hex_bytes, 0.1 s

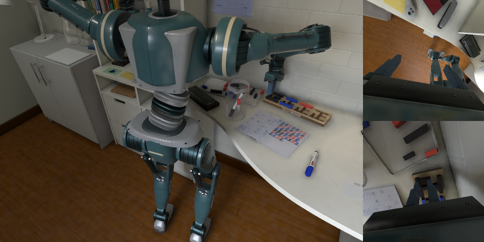R 435 693 1075, 0 100 0, 71 0 70, 19. L -268 401 1189, 0 100 0, 92 0 -38, 110. Base. Camera 756, -3 63 78, 100 5 0

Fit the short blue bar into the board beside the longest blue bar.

91E78C7F87FD8037E2D2D800800800800800800000800800800
